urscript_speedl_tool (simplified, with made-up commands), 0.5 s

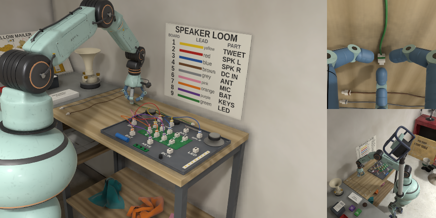R -142 590 1478, -6 100 5, -90 -4 -43, 25, tips 0 -21 133, 18 11 133, -17 10 132. Base. Camera 603, 1 39 92, 100 -2 0

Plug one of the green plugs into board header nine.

speedl(in_tool([0.001, -0.001, 0.021, 0.00, 0.00, -0.02]), a=5)
rq_move(209)
set_thumb([0.000, 0.000, 0.000])
set_index([0.000, 0.000, 0.000])
set_middle([0.000, 0.000, 0.000])
set_base([0.000, 0.000, 0.000])
